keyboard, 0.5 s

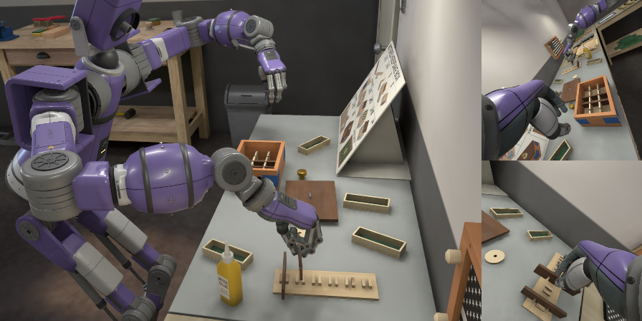R 78 563 705, 7 100 1, 99 -7 -7, 0, tips 15 40 124, 24 55 125, 7 55 125, -10 42 57. L 63 464 1283, 5 99 -16, -30 17 94, 22, tips 15 -29 124, 24 -65 125, 6 -66 125, -10 -40 66. Base. Camera 1507, -3 46 89, 100 6 0

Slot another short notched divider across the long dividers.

R> a20 r13 w105 q17 ring 0 1 -1
